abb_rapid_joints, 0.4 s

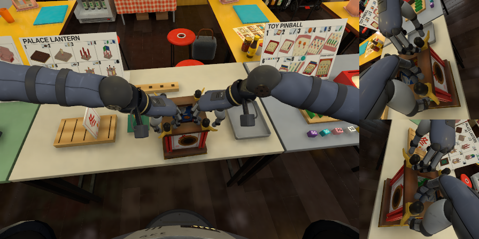R joints 69 52 -80 120 79 -53 -7, 432 -89 217, 0 0 -100, 30 96 0, 36, tips 15 21 124, 23 73 125, 7 72 125, -10 41 63, -21 39 56. L joints 93 42 -110 125 62 -41 31, 412 41 218, 0 1 -100, -45 89 1, 37, tips 15 -21 124, 24 -73 125, 6 -73 125, -10 -41 64, -22 -39 57. Torso joints 794. Base. Head 0 56. Camera 121 0 693, 56 0 -83, 0 -100 0
T_ROB_R: MoveAbsJ [68.6,51.5,-80.5,119.8,79.2,-53.4,-7.1], vmax, fine, tool0;
T_ROB_R: g_MoveTo 36.4;
T_ROB_R: Set_thumb [15.1,20.9,124.1];
T_ROB_R: Set_index [23.4,72.5,125.3];
T_ROB_R: Set_middle [6.6,72.2,125.3];
T_ROB_R: Set_ring [-9.9,41.5,62.9];
T_ROB_R: Set_little [-21.4,39.0,56.3];
T_ROB_L: MoveAbsJ [93.1,42.2,-109.9,125.3,62.5,-41.0,31.1], vmax, fine, tool0;
T_ROB_L: g_MoveTo 36.9;
T_ROB_L: Set_thumb [14.5,-21.0,124.3];
T_ROB_L: Set_index [23.6,-73.1,125.0];
T_ROB_L: Set_middle [6.0,-72.8,124.8];
T_ROB_L: Set_ring [-10.4,-40.8,63.6];
T_ROB_L: Set_little [-21.5,-39.2,57.0];
Set_torso [793.7];
Set_base [0.0,0.0,0.0];
Set_head [-0.1,56.1];

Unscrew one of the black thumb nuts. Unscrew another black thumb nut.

T_ROB_R: MoveAbsJ [54.5,48.7,-67.2,128.6,50.8,-67.6,30.9], vmax, fine, tool0;
T_ROB_R: g_MoveTo 37.1;
T_ROB_R: Set_thumb [14.7,20.8,124.1];
T_ROB_R: Set_index [23.4,72.3,125.3];
T_ROB_R: Set_middle [6.7,72.4,125.3];
T_ROB_R: Set_ring [-9.9,41.3,65.6];
T_ROB_R: Set_little [-20.9,38.8,58.7];
T_ROB_L: MoveAbsJ [92.6,40.8,-108.3,114.9,100.1,-39.3,-25.7], vmax, fine, tool0;
T_ROB_L: g_MoveTo 37.2;
T_ROB_L: Set_thumb [14.6,-20.8,124.3];
T_ROB_L: Set_index [23.6,-73.3,125.0];
T_ROB_L: Set_middle [6.0,-72.9,124.7];
T_ROB_L: Set_ring [-10.4,-40.5,64.9];
T_ROB_L: Set_little [-21.4,-38.9,59.6];
